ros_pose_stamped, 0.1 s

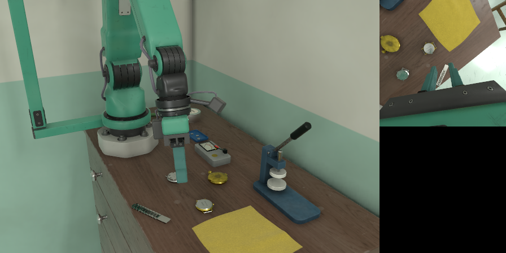R 367 -2 99, 22 0 -98, 89 -42 20, 29. Camera 912 -258 465, -82 41 -40, 45 89 0
pose: {position: {x: 0.3672, y: -0.0017, z: 0.0991}, orientation: {x: 0.837, y: 0.536, z: 0.093, w: 0.060}}
gripper: {position: 0.0290}

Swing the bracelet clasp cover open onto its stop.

pose: {position: {x: 0.3690, y: -0.0298, z: 0.0613}, orientation: {x: 0.949, y: 0.313, z: 0.044, w: 0.020}}
